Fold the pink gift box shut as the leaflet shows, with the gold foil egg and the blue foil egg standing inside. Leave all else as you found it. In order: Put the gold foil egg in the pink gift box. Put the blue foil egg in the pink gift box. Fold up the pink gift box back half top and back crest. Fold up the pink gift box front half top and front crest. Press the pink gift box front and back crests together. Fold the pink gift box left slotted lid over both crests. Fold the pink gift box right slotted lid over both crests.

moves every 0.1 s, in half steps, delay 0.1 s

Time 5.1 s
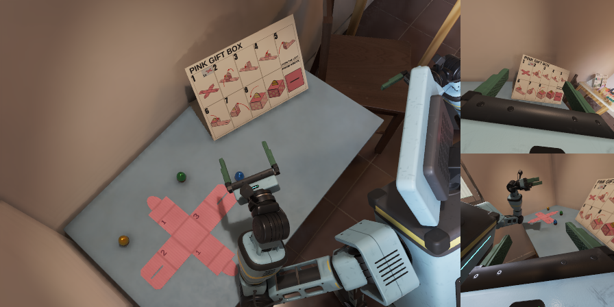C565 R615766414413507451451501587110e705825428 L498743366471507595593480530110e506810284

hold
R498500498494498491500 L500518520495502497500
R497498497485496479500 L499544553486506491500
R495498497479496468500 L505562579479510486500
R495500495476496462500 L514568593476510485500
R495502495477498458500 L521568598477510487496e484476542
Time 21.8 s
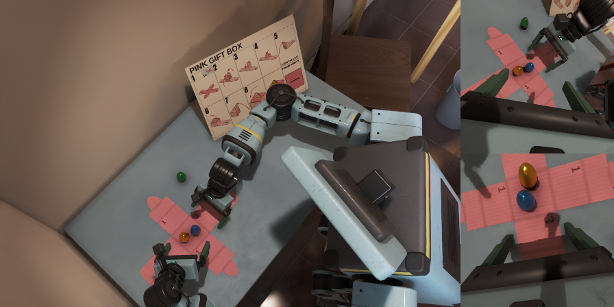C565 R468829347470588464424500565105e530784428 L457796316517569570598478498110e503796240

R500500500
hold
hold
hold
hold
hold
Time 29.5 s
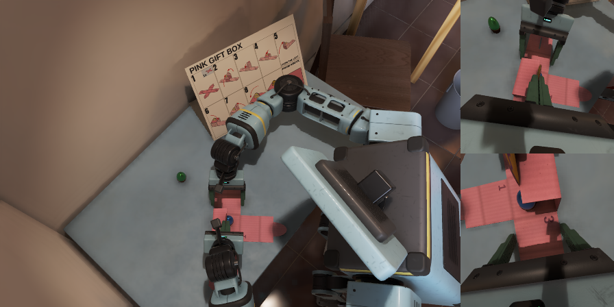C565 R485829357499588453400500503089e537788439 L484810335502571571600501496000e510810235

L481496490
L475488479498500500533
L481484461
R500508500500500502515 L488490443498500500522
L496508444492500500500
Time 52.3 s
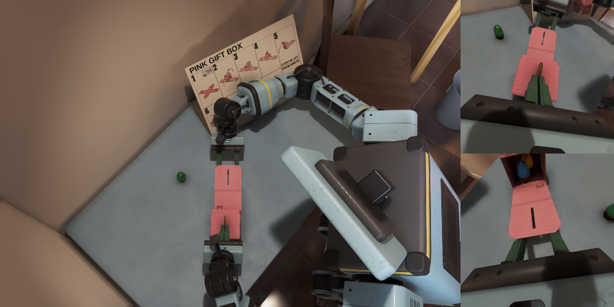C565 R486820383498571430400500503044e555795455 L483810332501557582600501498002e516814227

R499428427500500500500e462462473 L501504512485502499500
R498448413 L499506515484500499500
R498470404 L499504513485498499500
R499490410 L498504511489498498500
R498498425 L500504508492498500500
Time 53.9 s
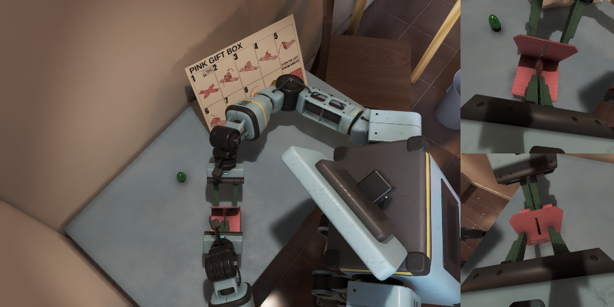C565 R485803348498571430400500503044e537787439 L483811335502570572600500497002e510809234

R499504488
R498506490 L500506500497500497500
R498506490
R500506490
R500506490
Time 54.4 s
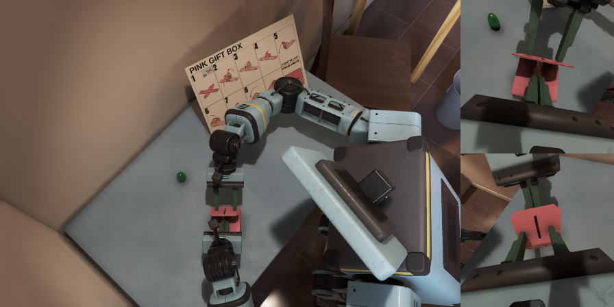C565 R485804345498570429400500503044e536788437 L483811335504570572600498497002e510809234

R500508492
R498508492
R498508492
R499508494
hold
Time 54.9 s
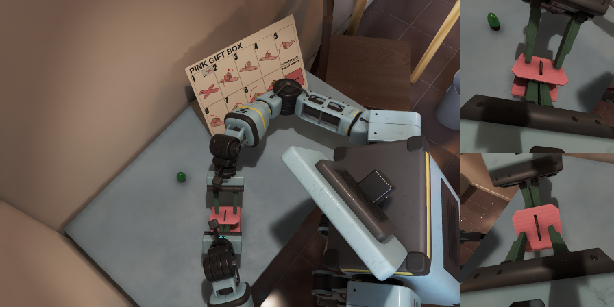C565 R485806342498570429400500503044e535789436 L483811335504570571600498497002e510809234

hold
L500500500500500500500
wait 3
L500500500500500500512
hold
hold
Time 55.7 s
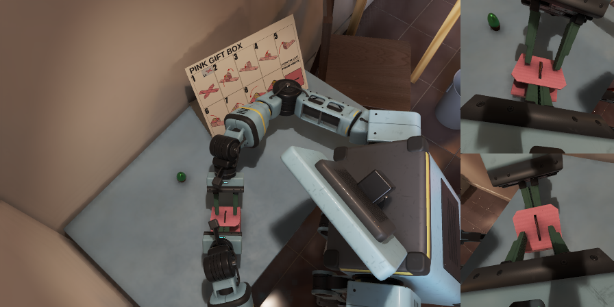C565 R485807342498570429400500503044e535789436 L483811335503570572600499497005e510809234

hold
hold
L499498496500500498500
L498494492498500498500
L498484480
L498472470500500500518
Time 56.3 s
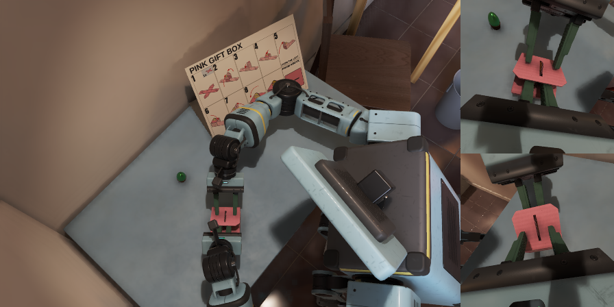C565 R485807342498570429400500503044e535789436 L483810334504570571600498497014e510808234

R500500498 L498462462500500500500
R499502496 L497458458500500498532
R501506494 L497450449
R501510494 L495442440500500500514
R501512496 L496444444
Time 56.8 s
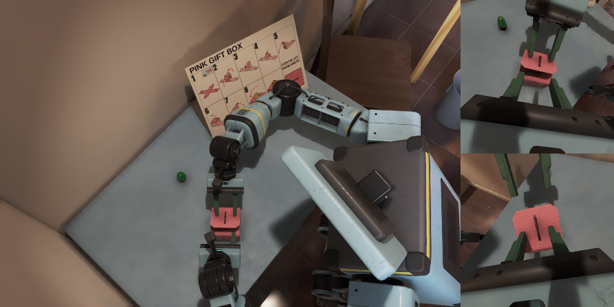C565 R485808341498570429400500503044e535789435 L482798322504570571600497497057e511803227

R500512498 L498452453
R500512498 L498470472
R500512500 L500490490
R500512500
R500510500
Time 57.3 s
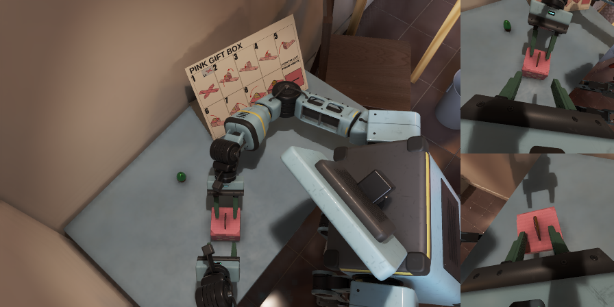C565 R485810341498570429400500503044e535791435 L481790313504570571600497497060e512797222

hold
hold
hold
R500488510
R500468520502500500506
R500444537
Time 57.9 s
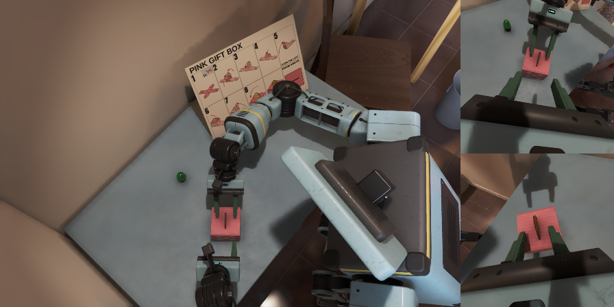C565 R485809342498570429400500503045e536791436 L481790313504570571600497497060e512797222

R501436551500500500506
R502432557
R502436557500500500503
R500446547
R499460535
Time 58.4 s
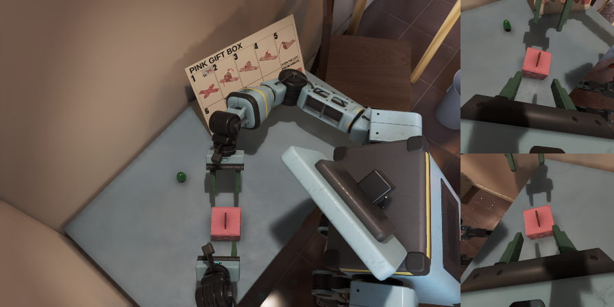C565 R485792356498570429400500503059e539783442 L481790313504570571600497497060e512797222

R500480518
R501494506
hold
hold
hold
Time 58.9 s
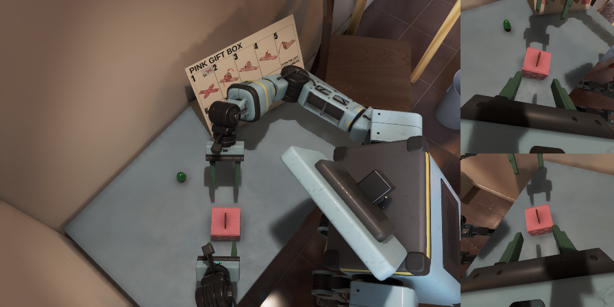C565 R485788359498570429400500503059e540781443 L481790313504570571600497497060e512797222

hold
hold
hold
hold
hold
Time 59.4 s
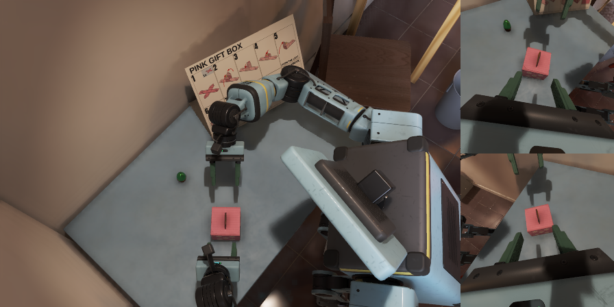C565 R485788359498570429400500503059e540781443 L481790313504570571600497497060e512797222

done
